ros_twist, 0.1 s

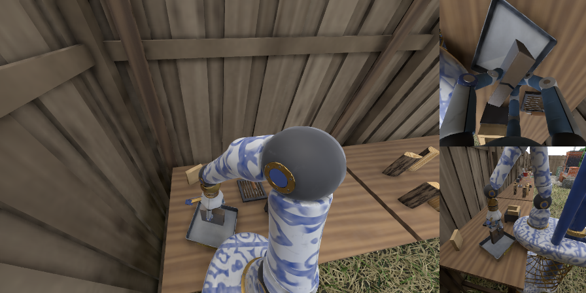R 319 170 169, 1 -1 -100, 96 -27 1, 16, tips 0 -26 146, 7 8 142, -7 8 142. Base. Camera 24 149 813, 74 -2 -67, -3 -100 0

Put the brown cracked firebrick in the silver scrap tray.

twist: {linear: {x: 0.001, y: 0.001, z: -0.010}, angular: {x: 0.00, y: 0.00, z: 0.00}}
gripper: {position: 0.001}
thumb: {thumb_x: 0.000, thumb_y: 0.000, thumb_z: 0.000}
index: {index_x: 0.000, index_y: 0.000, index_z: 0.000}
middle: {middle_x: 0.000, middle_y: 0.000, middle_z: 0.000}
cmd_vel: {linear: {x: 0.000, y: 0.000}, angular: {z: 0.00}}
